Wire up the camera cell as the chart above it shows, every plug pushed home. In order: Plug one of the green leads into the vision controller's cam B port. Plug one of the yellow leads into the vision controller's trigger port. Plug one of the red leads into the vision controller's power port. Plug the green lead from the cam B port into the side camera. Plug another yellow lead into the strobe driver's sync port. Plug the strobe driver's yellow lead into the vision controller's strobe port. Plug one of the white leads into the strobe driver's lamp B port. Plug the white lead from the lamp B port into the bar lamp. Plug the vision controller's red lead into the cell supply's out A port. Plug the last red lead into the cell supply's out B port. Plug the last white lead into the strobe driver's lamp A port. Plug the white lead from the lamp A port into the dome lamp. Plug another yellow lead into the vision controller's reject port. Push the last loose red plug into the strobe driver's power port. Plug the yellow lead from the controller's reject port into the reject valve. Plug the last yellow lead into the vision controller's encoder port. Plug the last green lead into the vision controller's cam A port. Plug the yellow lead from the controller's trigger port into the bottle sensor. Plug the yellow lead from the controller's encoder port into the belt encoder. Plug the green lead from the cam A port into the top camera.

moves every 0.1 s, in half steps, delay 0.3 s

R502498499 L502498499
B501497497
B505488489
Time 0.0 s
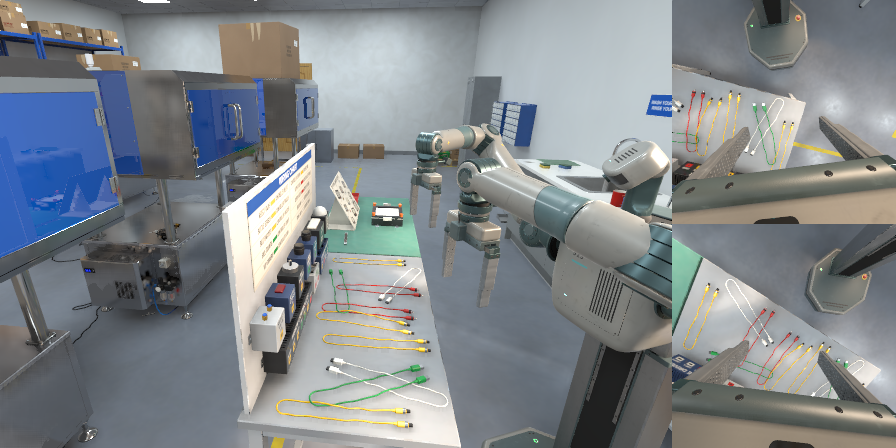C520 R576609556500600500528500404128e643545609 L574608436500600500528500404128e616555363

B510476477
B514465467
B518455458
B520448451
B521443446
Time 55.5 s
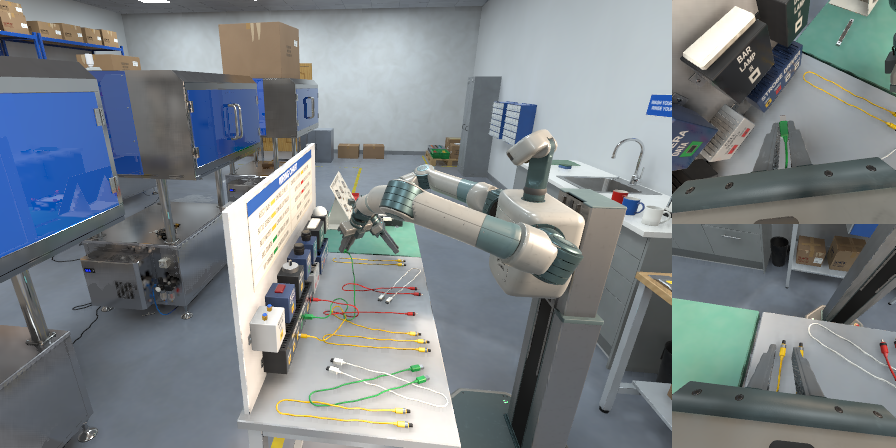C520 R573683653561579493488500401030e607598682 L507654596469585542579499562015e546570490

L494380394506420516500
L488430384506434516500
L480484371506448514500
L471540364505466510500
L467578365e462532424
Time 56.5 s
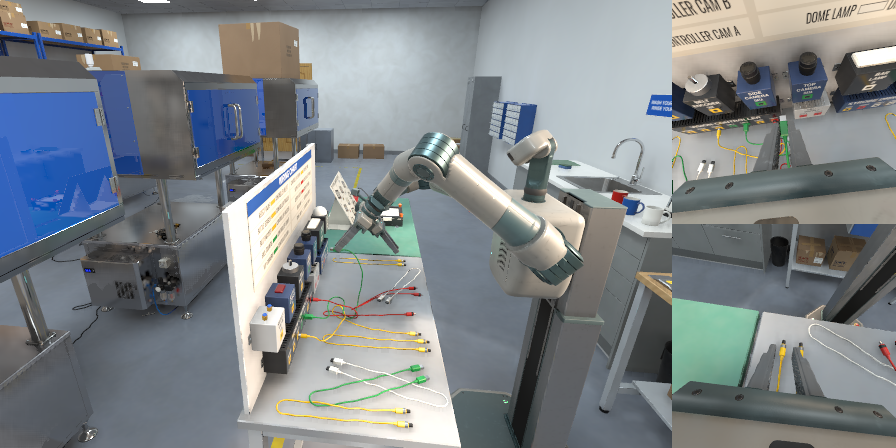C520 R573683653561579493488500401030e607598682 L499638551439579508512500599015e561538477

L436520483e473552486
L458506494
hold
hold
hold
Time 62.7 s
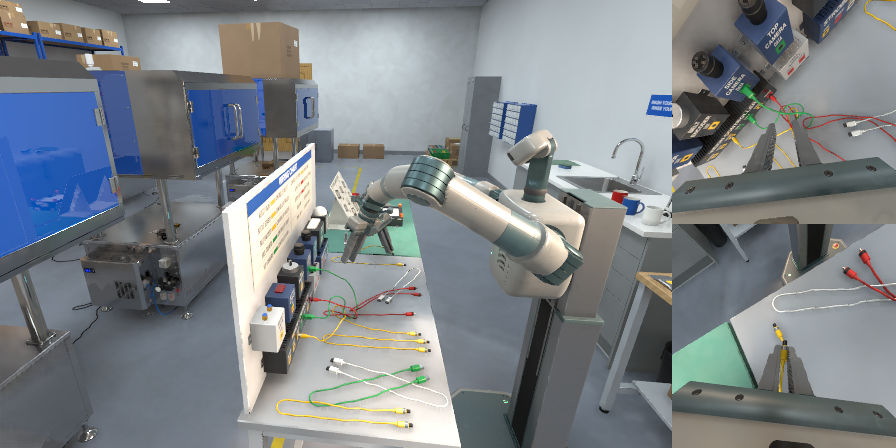C520 R563679643538592495434523429012e610591683 L509642541465593508568520570030e554549458

R420496452513596539500 L597544495494596463500
R420496452509596540500 L593548496500596465500e465584492
R420496453502598542500 L588552497506596464500e466590494
R422494454498598543500 L586556498513596464500e466600494
R422494454491596543500 L582562497519596464500e468608495
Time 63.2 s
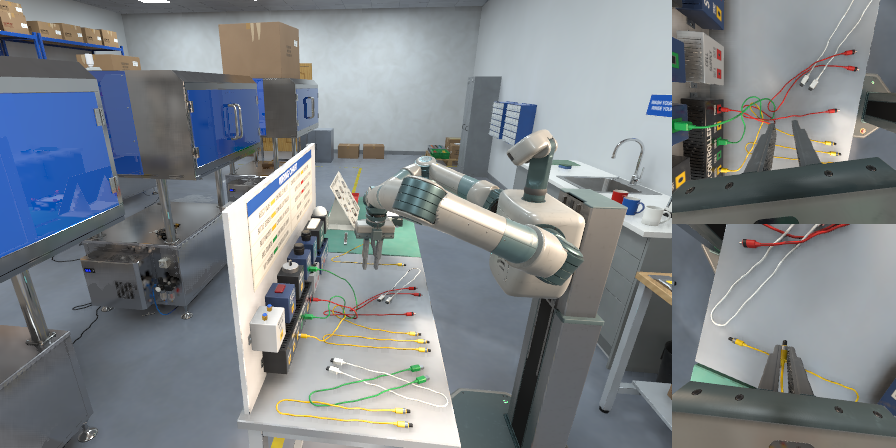C520 R545679632508600499400508495012e607588680 L532649541497600508600502505030e548561454

R422494454487596544500 L578566496525594464500
R422494454481594544500 L574572497529592465500
R422494454476594545500e468520482 L570576496535590465500
R423494457470592545500 L566580496539586466500
R424494455466590546500 L559582497541580466500
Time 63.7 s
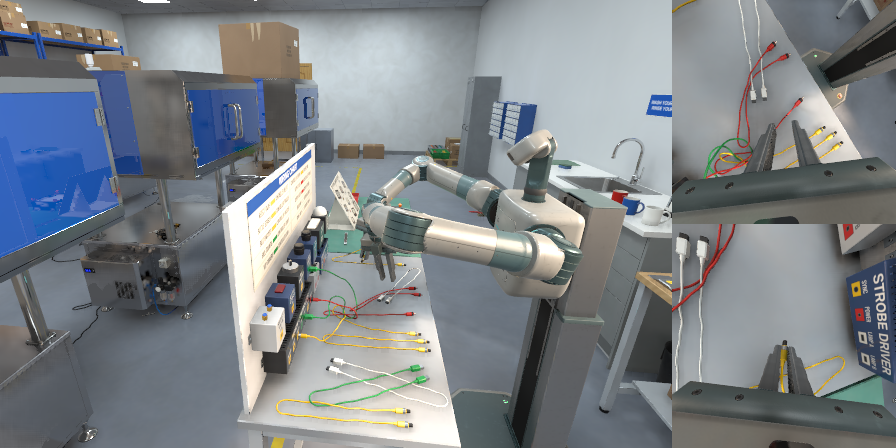C520 R529679624480598502421482558012e602587677 L548661541527596508580483442030e542580453

R426492455462586545500 L553578497542572471500
R428496460460576543500 L542562498536556475500
R428500468464564537500e466552480 L530544498526538483500
R423512479473548529500e462544474 L517524499515522490500
R415522490480532519500 L509512498
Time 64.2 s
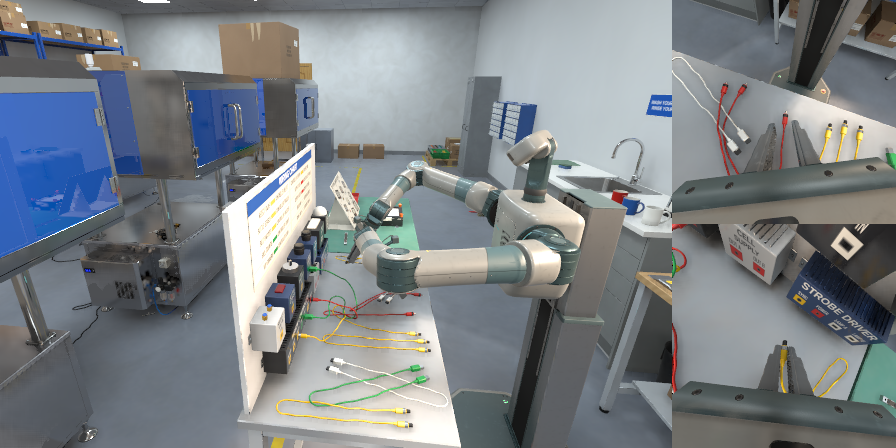C520 R513678615453588506477482596012e596593674 L560677540553584508530490405030e539606452

R424526496488518511500
R439522501
R464514502
hold
hold
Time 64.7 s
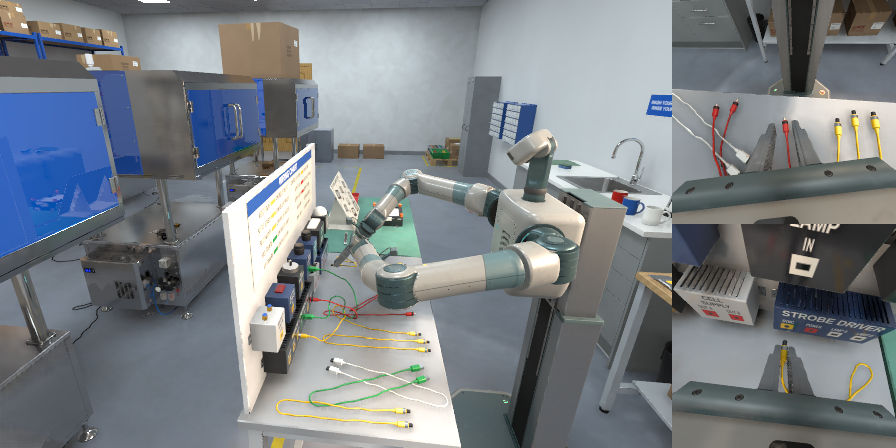C520 R497681611440580507511500599012e589602669 L564683540561579507512500401030e540616453

hold
R501498498
hold
hold
hold
hold
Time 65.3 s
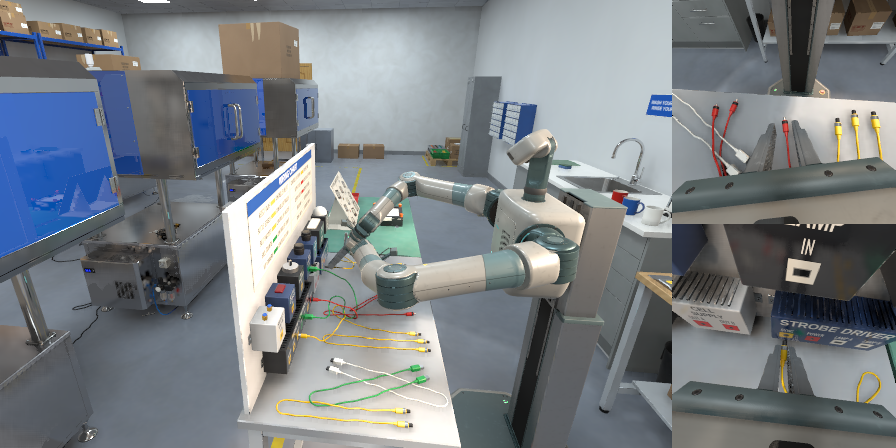C520 R493683612439579507513501599012e587604668 L564683540561579507512500401030e540616453

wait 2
R496496501501500502500 L501500498
R489496501501498502500
R485498502
R485498500
R487498500
R490496499
R492496500
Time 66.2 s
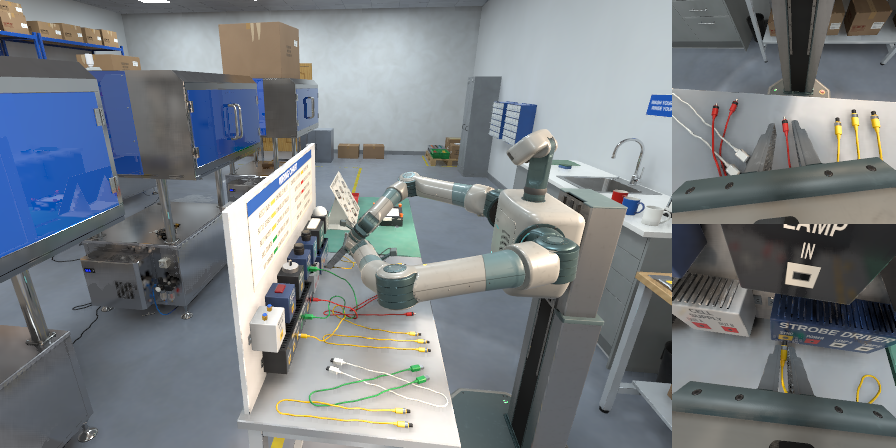C520 R491683612439579507512500599012e587604667 L564683540561579507512500401030e540616453

R492498500
hold
hold
hold
R492498500
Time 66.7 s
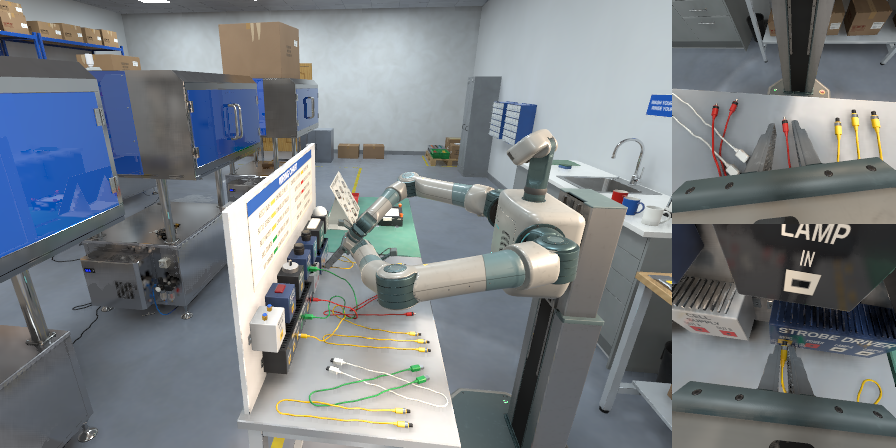C520 R489683613439579507512500599012e586604667 L564683540561579507512500401030e540616453

R487498500
R485498500
R483498501
R481498501e487496488 Le500502500
R479498502
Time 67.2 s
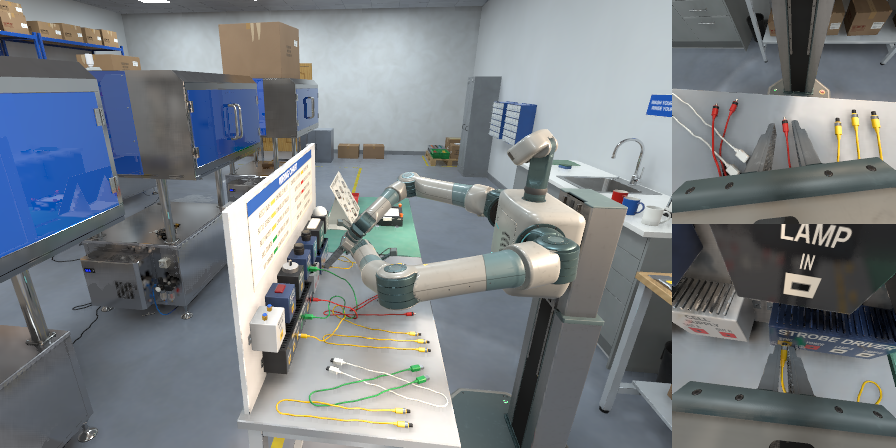C520 R488683613439579507512500599012e586604666 L564683540561579507512500401030e540616453

hold
hold
R492498500
R498498499
R502498499
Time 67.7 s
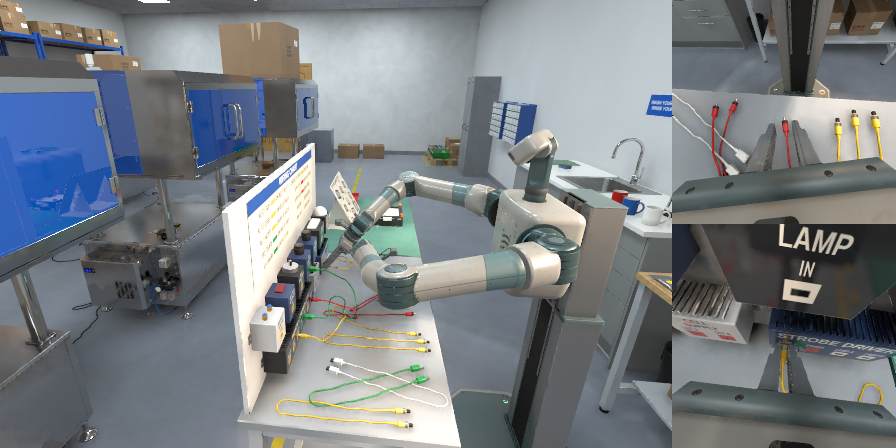C520 R487683613440579507512500599012e584603665 L564683540561579507512500401030e540616453

R505498497
hold
hold
hold
R503498497500500500518 L497498491497494503500
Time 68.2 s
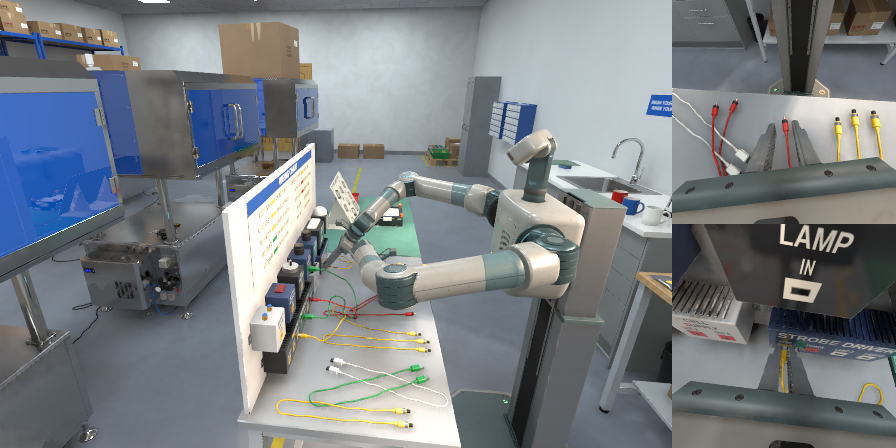C520 R487683613439579507512500599012e585603666 L564683540561579507512500401030e539616453

L489498482490484507500
L474498467478466517500
R502496499 L460500453470448523500e505440456
L447500439464432529500e510428438
R504494499 L440500428463420533500e515420434
R509486498 L435500424465414535500e521424429
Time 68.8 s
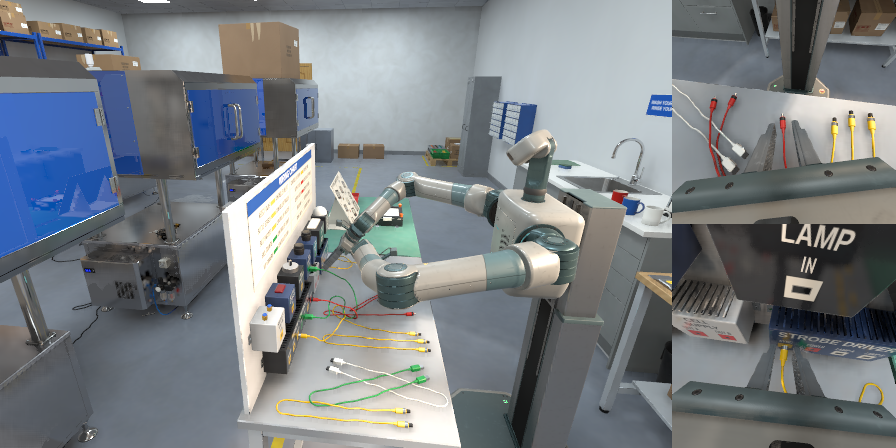C520 R487684613439579507512500599030e585603666 L562683538558581508520495402030e540613451

R520474497 L431498421469410535500
R538448497501500498500e515472513 L431498421475406534500
R559426497499500496500e529452523 L431498421480404534500
R583410501499500489500 L431498421486402533500
R603404510499500483500 L429498421492402533500
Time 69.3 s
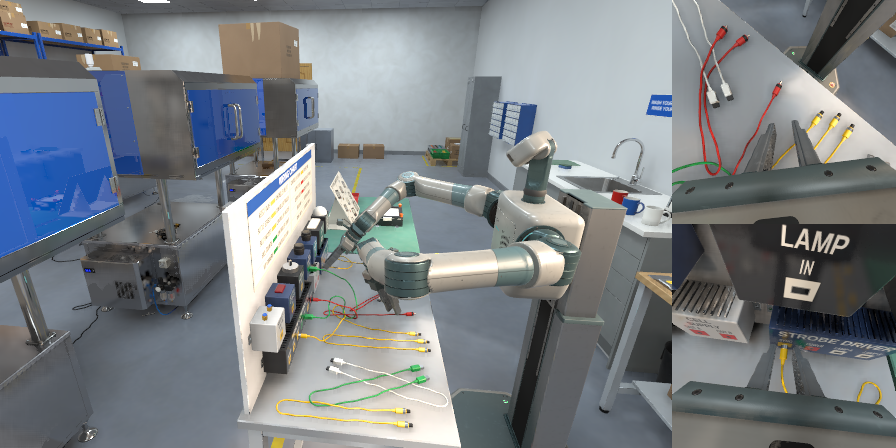C520 R488682613439579507512500599030e586603666 L550684525533594511568484429030e543598437

R616402515499500477500 L429498421499402533500
R624400518497500474500e566436538 L429498421505402533500
R626402518496500472500e567436534 L429498421512402531500
R626402518496500472500 L429496421518402530500
R620408517498500472500 L430496419523404530500
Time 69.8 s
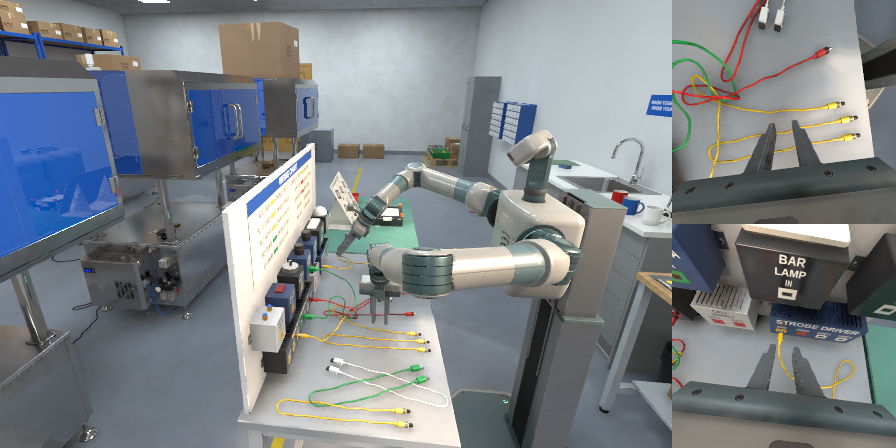C520 R504666614444583507512500599030e595592673 L536684510502599513599499489030e550589422

R608418515497500474500 L431496417528404531500
R584436512498500479500 L431496417535406531500
R560454509498500485500 L431496417539408530500
R536472504 L435496423544416528500e563560427
L440496426543424525500
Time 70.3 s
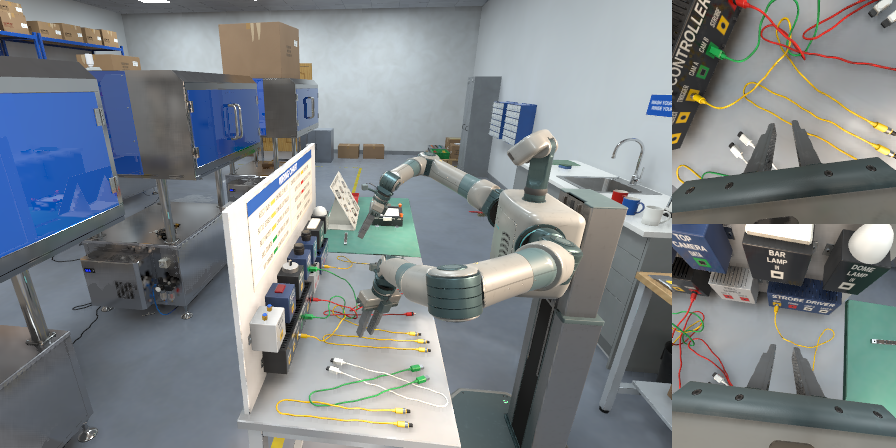C520 R527647617459591505512500599030e609582680 L521684494472595516583516554030e560593405

L455496441537442521500
R504498499501500498500 L469496457527458516500
R502498501 L482496476516476509500
hold
L497498497503496503500
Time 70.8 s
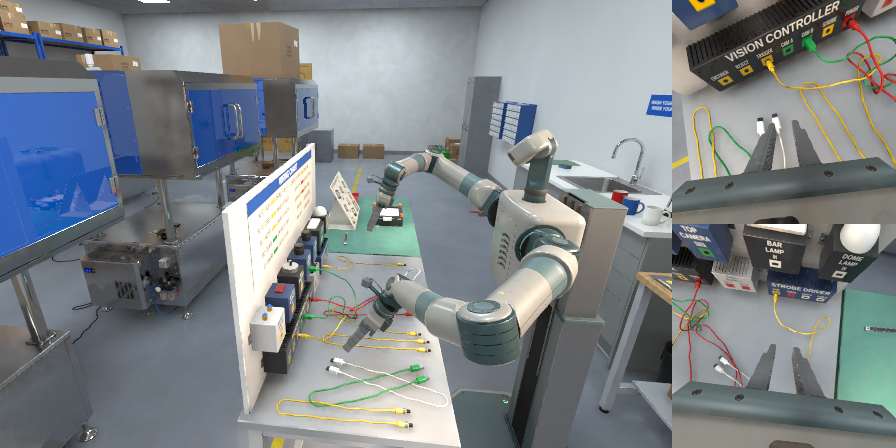C520 R535641619465594504512500599030e613580682 L508683479446583517538506592030e572604390

hold
hold
hold
hold
hold
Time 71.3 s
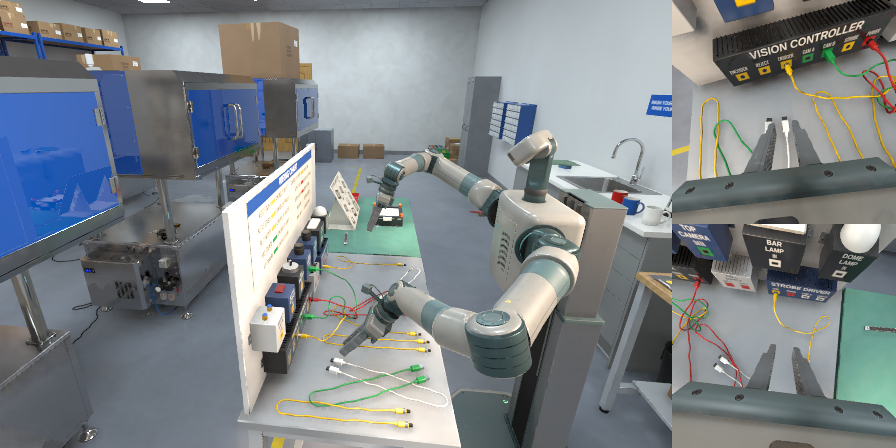C520 R535641619466594504512500599030e613579681 L506683476441579517528500596030e575607388

L502498501
R502500501
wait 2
R502498501 L497508503
L490522505
L479544506500502500500
R502498501 L474558509e476528524
L477560506e479526521
L486548504
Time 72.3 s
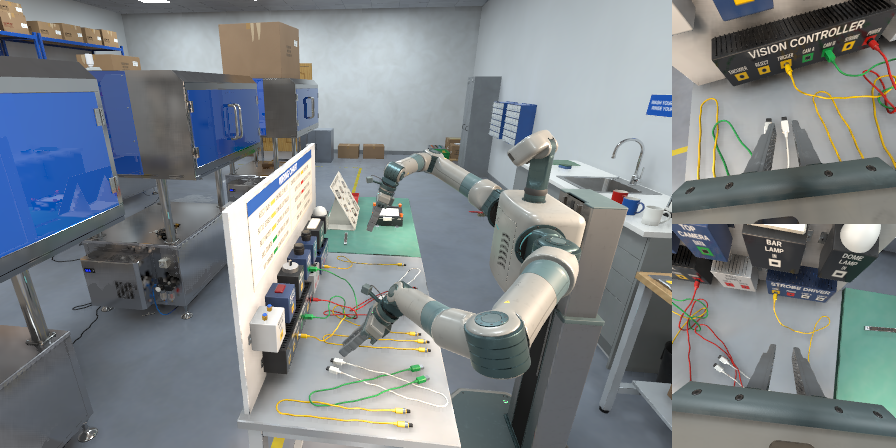C520 R535641619466594504512500599030e613580681 L505685476441579517528500596030e574608388

L495530503
hold
hold
hold
hold
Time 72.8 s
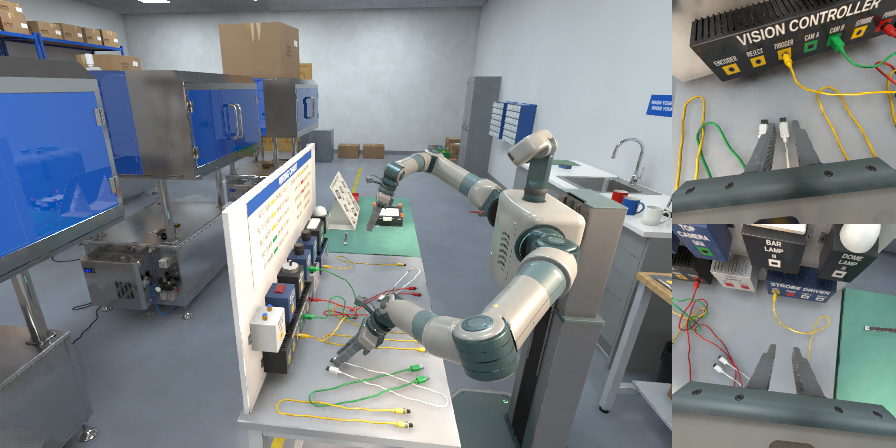C520 R535641619466594504512500599030e613579682 L501695477441579518529500596030e571612392

L502498499500500500470
hold
hold
L502498501
hold
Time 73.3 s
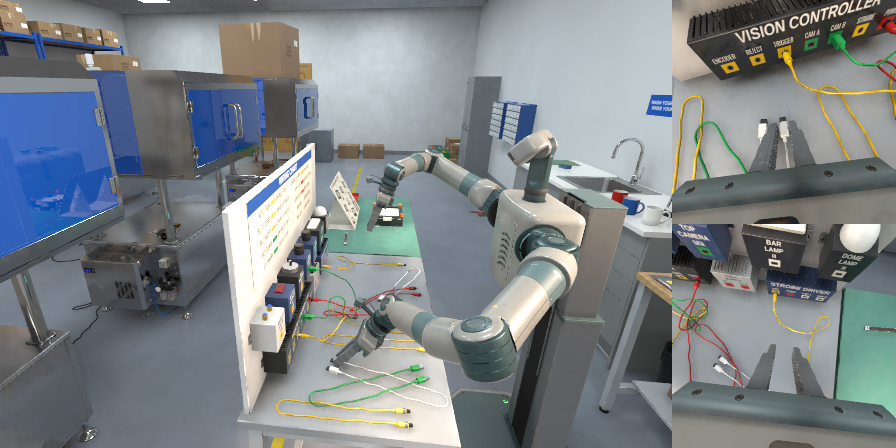C520 R535641619466594504512500599030e613579682 L501696477441579518529500596015e571613392

hold
L502484501
L502464499
L505430497
L510396495e513446485
Re498500499 L522368488501498498500e521430479
L535352479499494496500e531422474
L548348470499492496500e540424470
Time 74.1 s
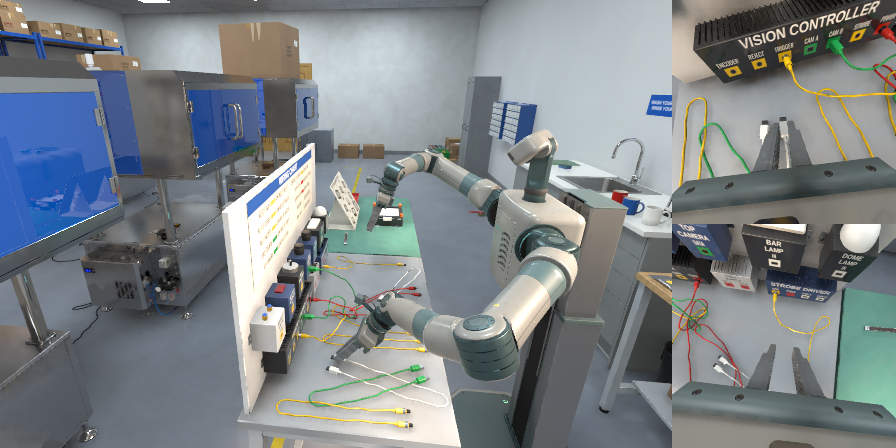C520 R535641619466594504512500599030e613579682 L501693477441579518529500596015e572611391

L558346465500492494500e549428467
L563346462498492493500e551432467
L566348459498490493500e553436470
L566346461498490493500e549438477
L561346462498490493500e545440480
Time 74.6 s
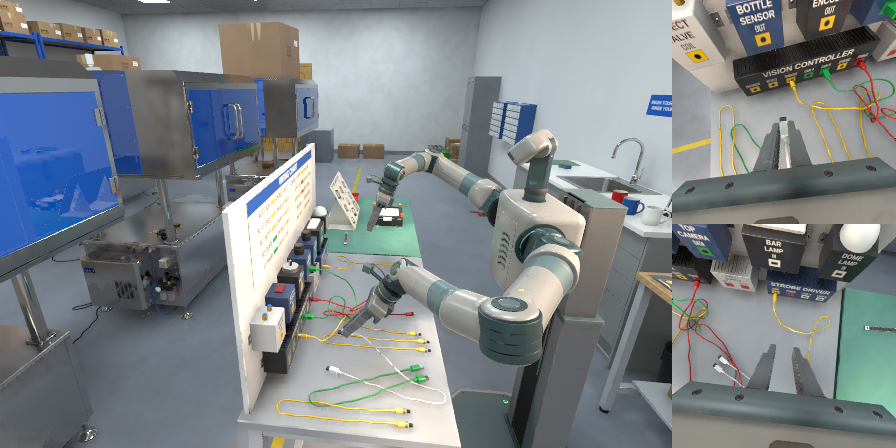C520 R535641619466594504512500599030e613579682 L508663473442580516525500597015e579597385

L556342464497492495500e541438487
L549340467499492496500
L542336471499492496500
L535336473
L526332476499494498500e513432514
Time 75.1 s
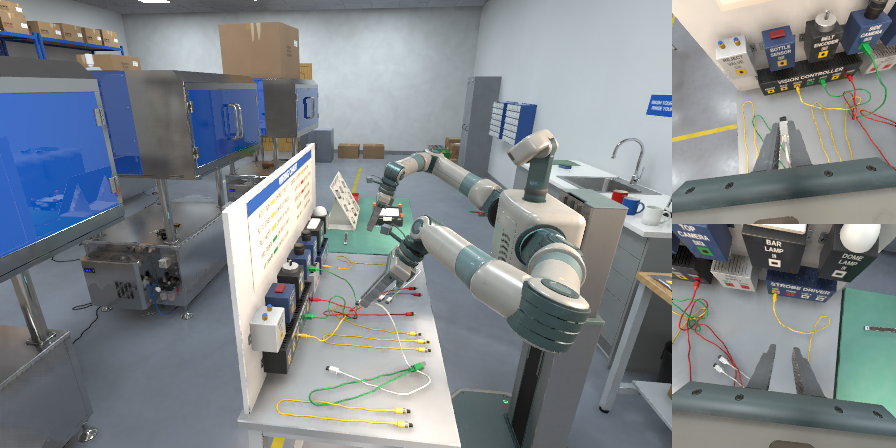C520 R535641619466594504512500599030e613579681 L520633465444582511519500598015e590584379

L517332478498494499500e506428521
L509328482e502422530
L502328486499496502500
L495330490499496502500
L486330492499496504500
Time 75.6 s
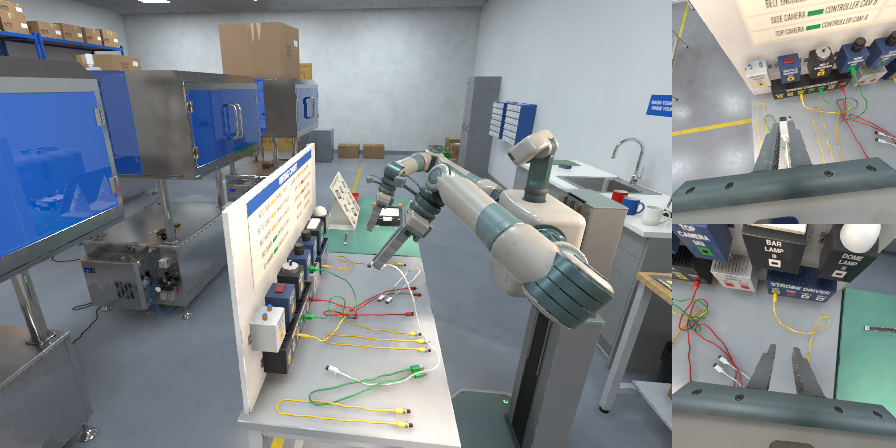C520 R535641619466594504512500599030e613579681 L526601460445583509515500599015e594572380

L478332496e486418556
L471332498500498506500e486416563
L466334501e486416569
L464334502500500508500e486416575
L462334501500500508500e486414583
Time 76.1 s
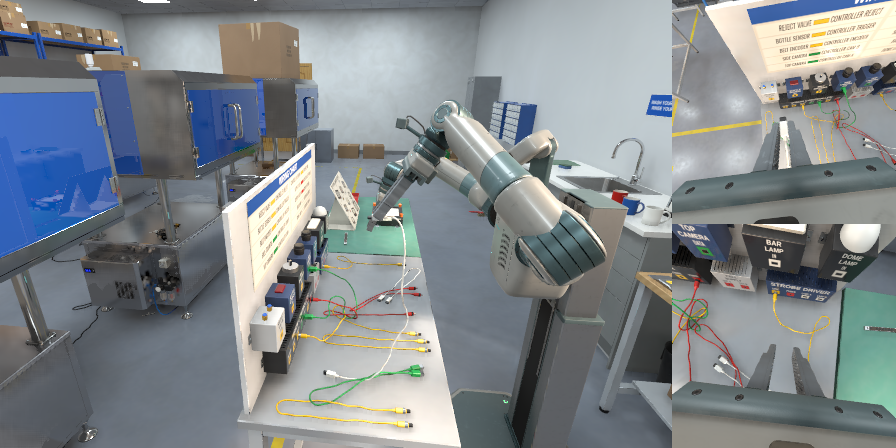C520 R535641619466594504512500599030e613579681 L524570458444583507513500599015e593557389

L462336503e496408591
L462344501500498508500e505406595
L466358502e509414597
L475388501500498508500
L482420499
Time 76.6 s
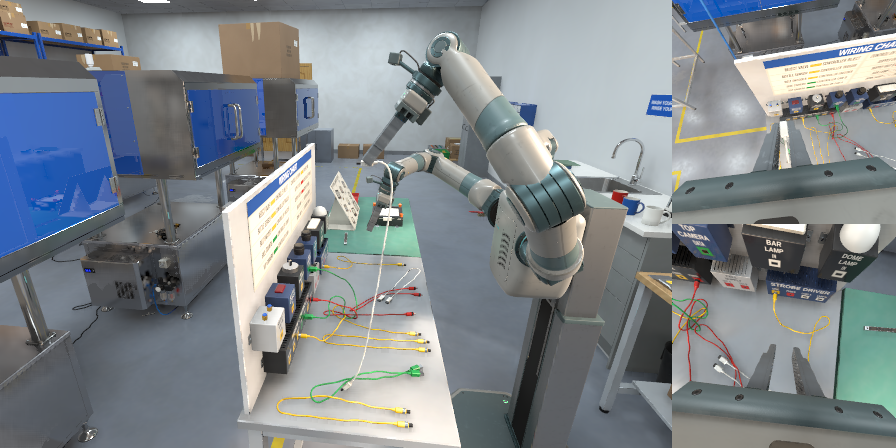C520 R535641619466594504512500599030e613579681 L516534458442581508513500599015e590539404

L490454497
L495476496
hold
hold
L502498499
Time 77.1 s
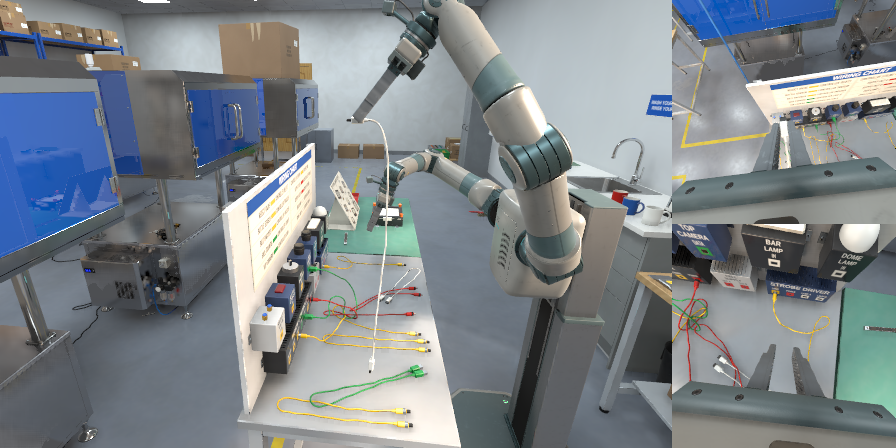C520 R535641619466594504512500599030e613579681 L511513458439579508512500599015e591526419

hold
hold
hold
hold
hold
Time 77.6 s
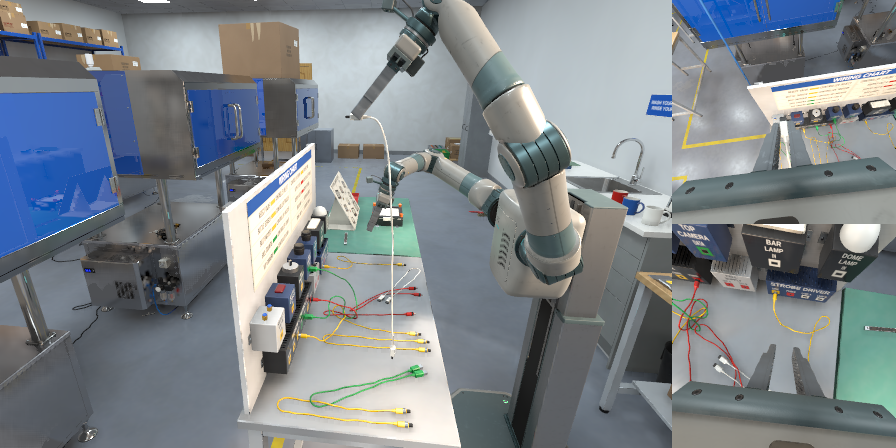C520 R535641619466594504512500599030e613579681 L510512458439579507512500599015e592526419

hold
hold
hold
hold
hold
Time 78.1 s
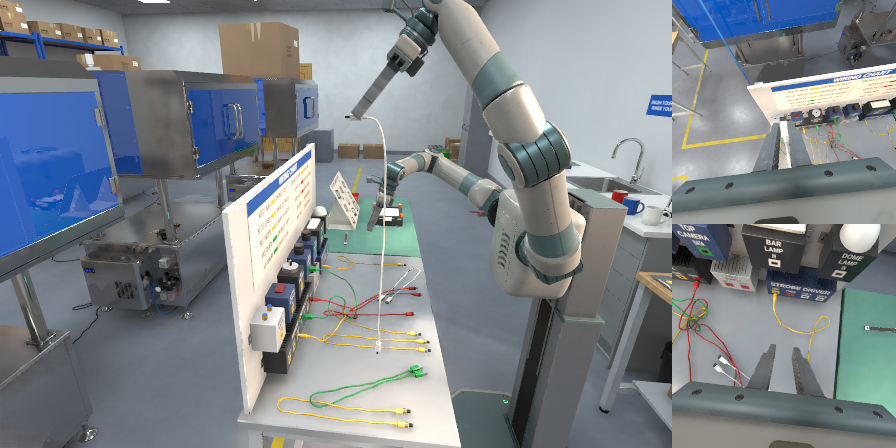C520 R535641619466594504512500599030e613579681 L510512458439579507512500599015e592526419

hold
hold
hold
hold
hold
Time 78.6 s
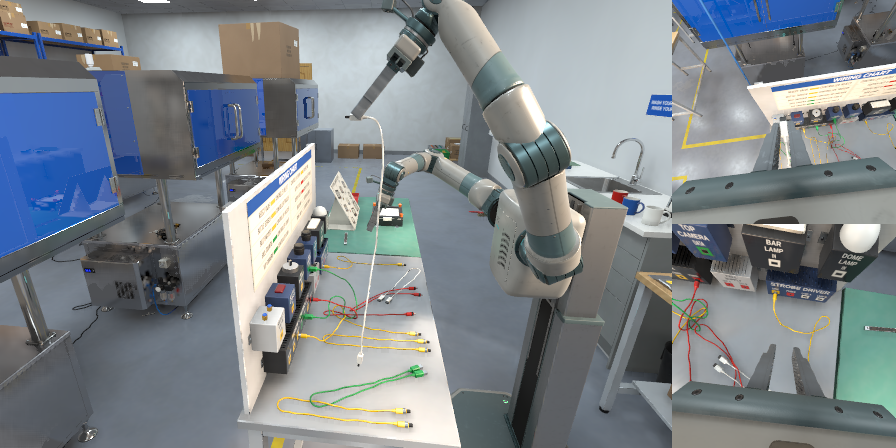C520 R535641619466594504512500599030e613579681 L510512458439579507512500599015e591526419

hold
hold
hold
hold
hold
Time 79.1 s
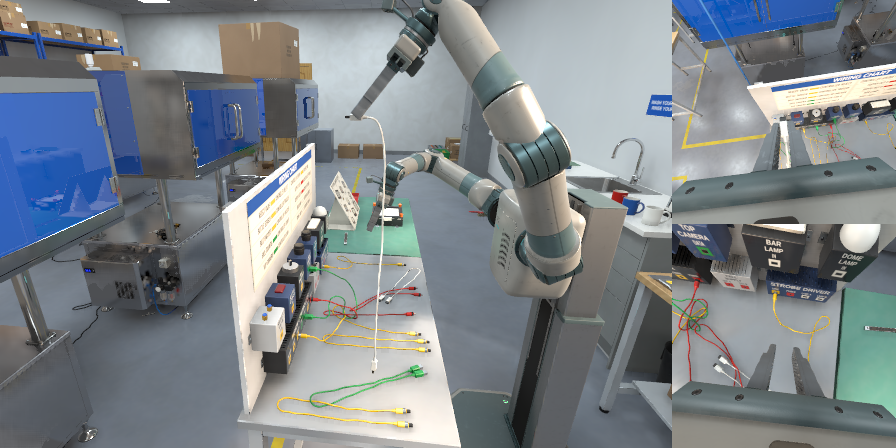C520 R535641619466594504512500599030e613579681 L510512458439579507512500599015e591526419

hold
hold
hold
hold
hold
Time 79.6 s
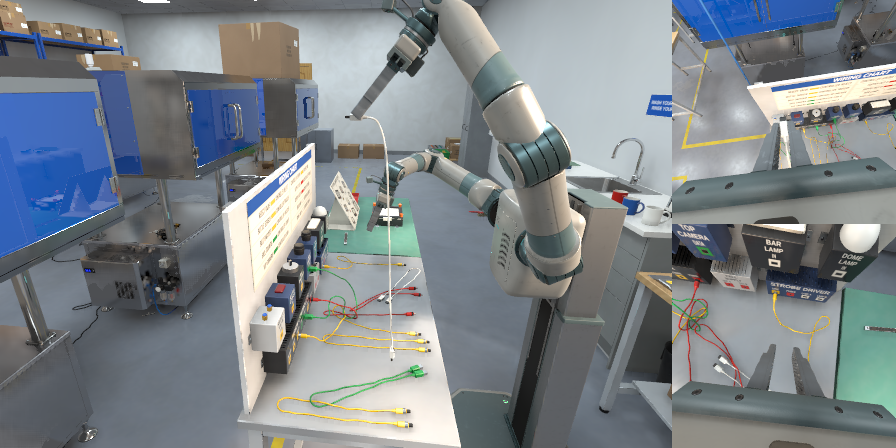C520 R535641619466594504512500599030e613579681 L510512458439579507512500599015e592526419

hold
hold
hold
hold
hold
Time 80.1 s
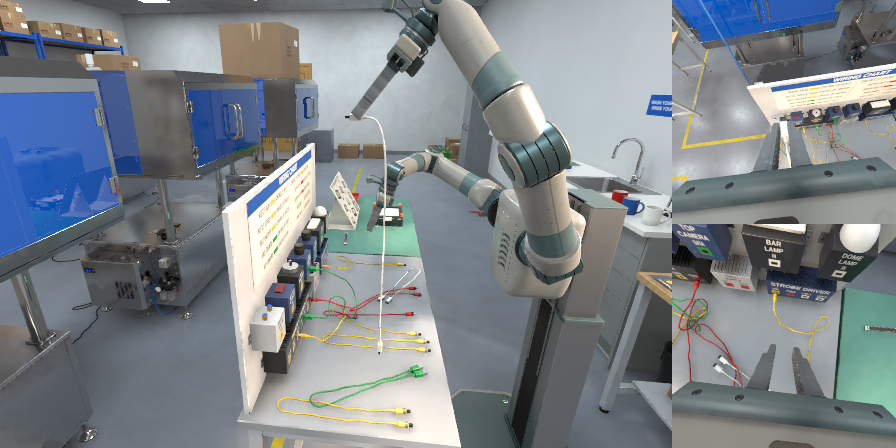C520 R535641619466594504512500599030e613579681 L510512458439579507512500599015e592526419

hold
hold
hold
hold
hold
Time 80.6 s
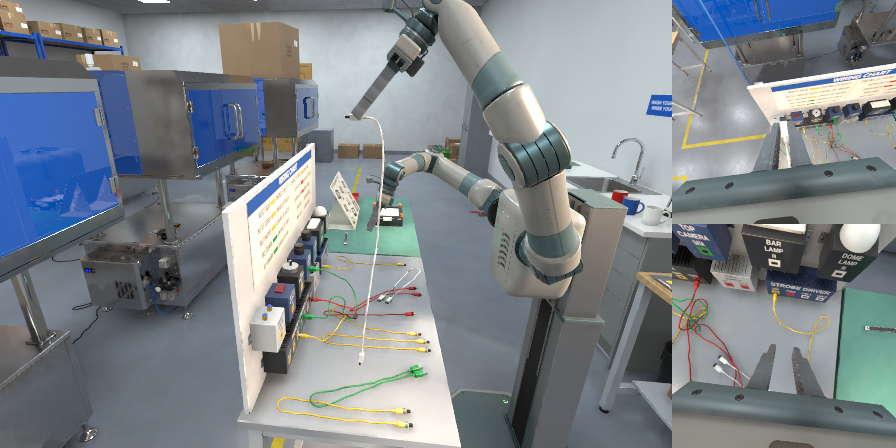C520 R535641619466594504512500599030e613579681 L510512458439579507512500599015e592526419

hold
hold
hold
hold
hold
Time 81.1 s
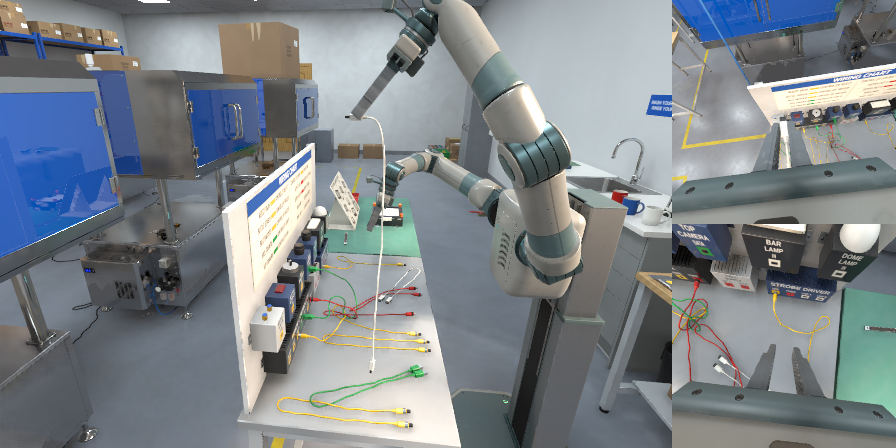C520 R535641619466594504512500599030e613579681 L510512458439579507512500599015e592526419

hold
hold
hold
hold
hold
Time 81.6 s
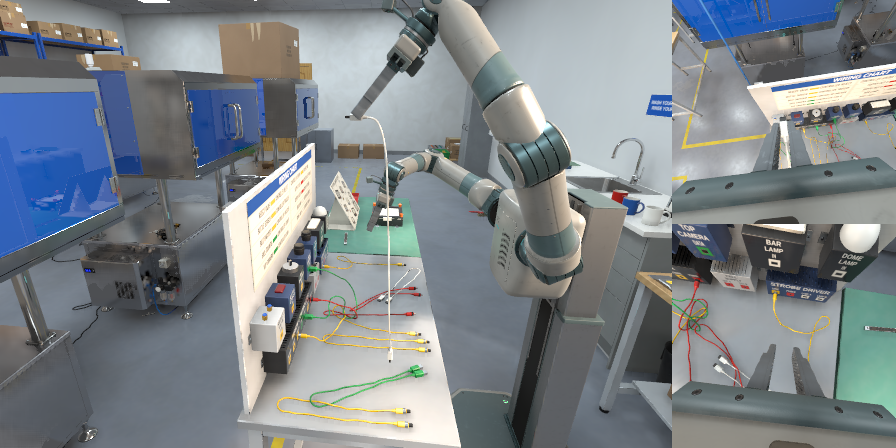C520 R535641619466594504512500599030e613579681 L510512458439579507512500599015e592526419

hold
hold
hold
hold
hold
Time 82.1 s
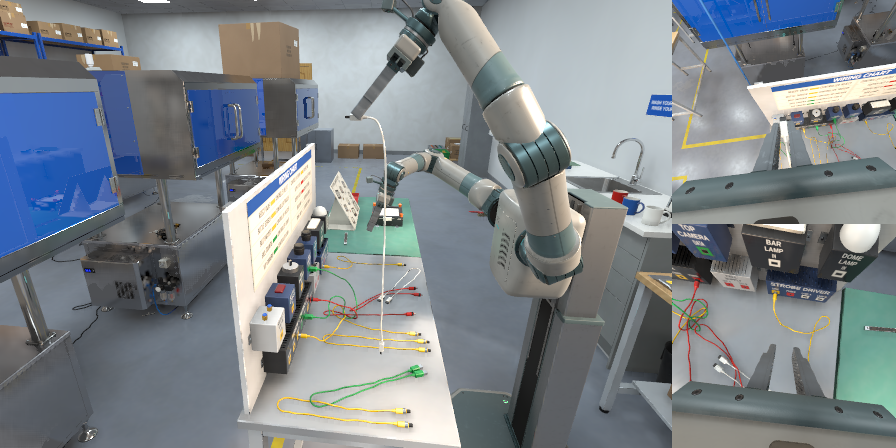C520 R535641619466594504512500599030e613579681 L510512458439579507512500599015e592526419

hold
hold
hold
hold
hold
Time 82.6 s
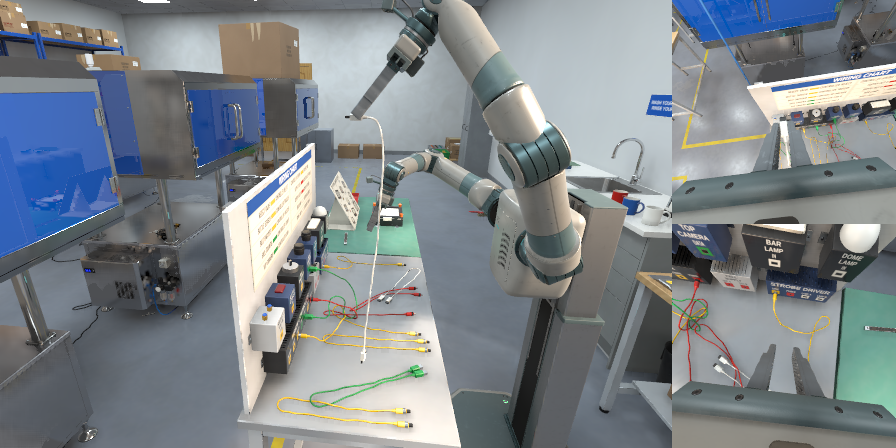C520 R535641619466594504512500599030e613579681 L510512458439579507512500599015e592526419

hold
hold
hold
hold
hold
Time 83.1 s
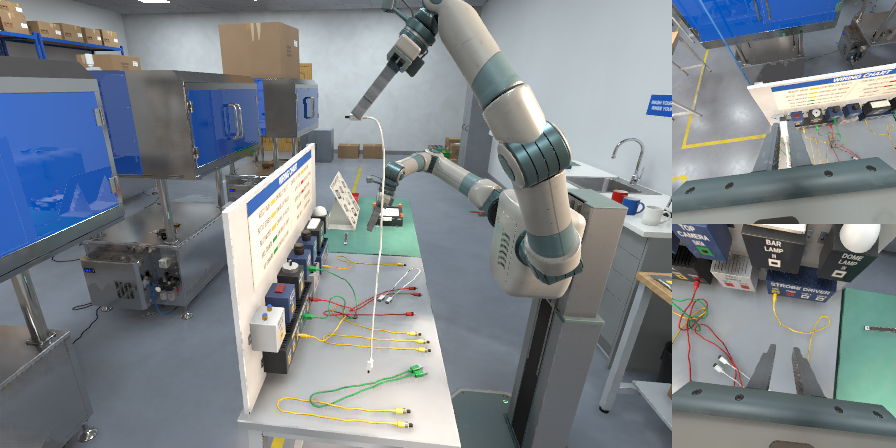C520 R535641619466594504512500599030e613579681 L510512458439579507512500599015e592526419

hold
hold
hold
hold
hold
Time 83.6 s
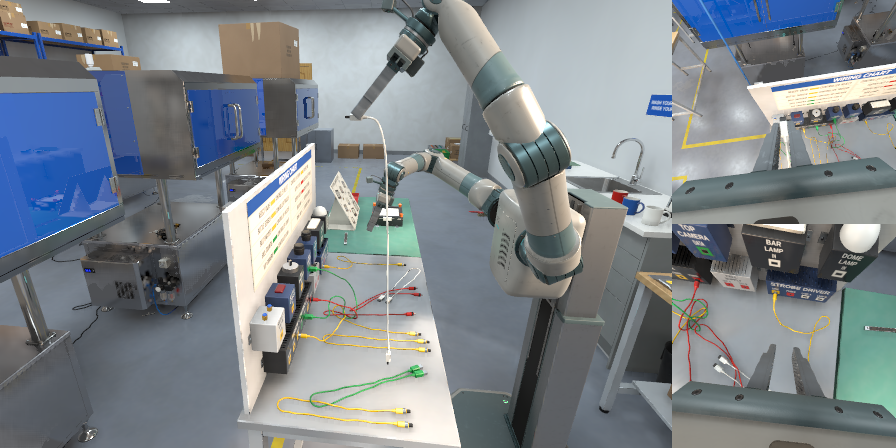C520 R535641619466594504512500599030e613579681 L510512458439579507512500599015e592526419

hold
hold
hold
hold
hold
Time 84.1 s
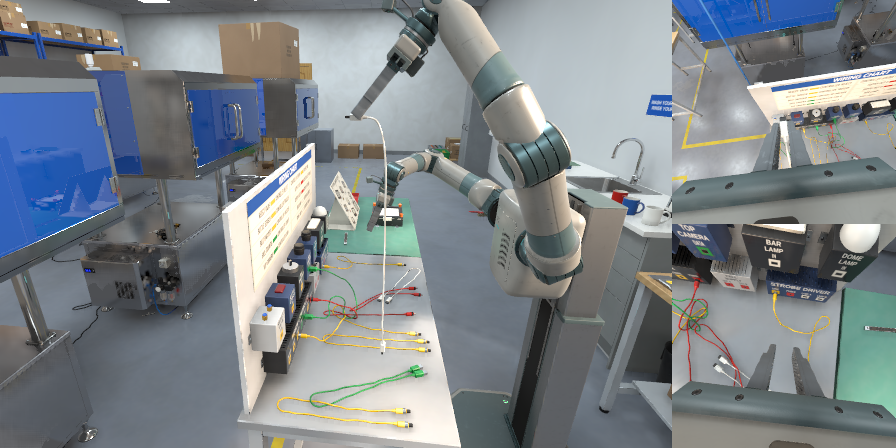C520 R535641619466594504512500599030e613579681 L510512458439579507512500599015e592526419

hold
hold
hold
hold
hold
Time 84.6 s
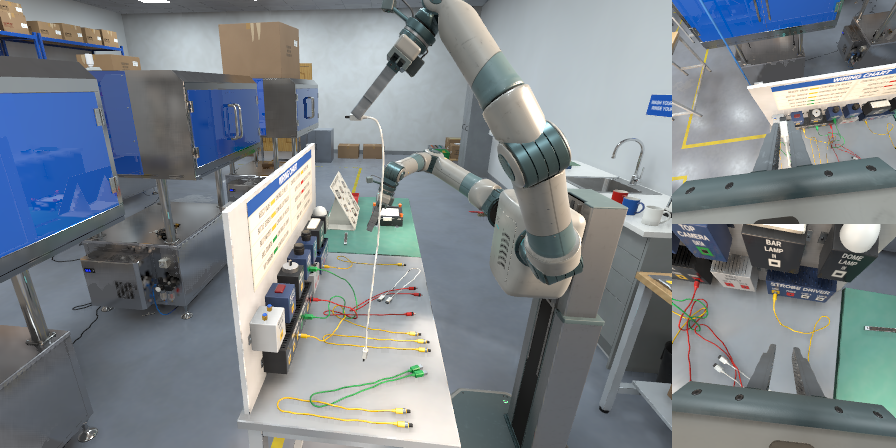C520 R535641619466594504512500599030e613579681 L510512458439579507512500599015e592526419

hold
hold
R506502502503492497500
R510506503506482493500
R517516507510466486500
